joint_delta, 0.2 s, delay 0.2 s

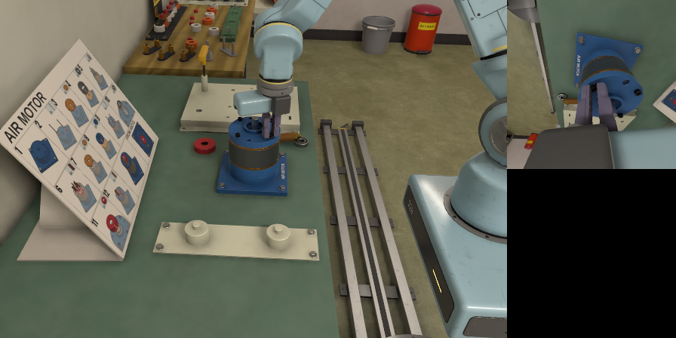R joints 49 34 36 121 -48 40 -110, 456 -160 113, 1 -2 -100, 92 38 0, 8. Torso joints 585. Base. Camera 463 624 574, 3 -81 -58, -100 -5 2

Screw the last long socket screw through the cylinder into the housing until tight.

R398471372503630454946492 B500500500
